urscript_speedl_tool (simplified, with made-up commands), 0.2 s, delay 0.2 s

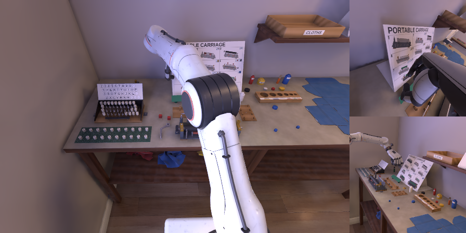R 8 492 786, -11 98 17, 86 1 52, 12, tips 24 43 155, 25 91 156, 9 62 105, -14 57 94, -30 55 84. Base. Camera 628, 0 71 71, 100 0 0

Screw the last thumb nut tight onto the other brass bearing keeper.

speedl(in_tool([0.001, -0.003, 0.000, 0.00, 0.00, 0.00]), a=5)
rq_move(233)
set_thumb([0.000, 0.000, 0.000])
set_index([0.000, 0.000, 0.000])
set_middle([0.000, 0.000, 0.000])
set_ring([0.000, 0.000, 0.000])
set_little([0.000, 0.000, 0.000])
set_base([0.098, 0.241, -0.01])
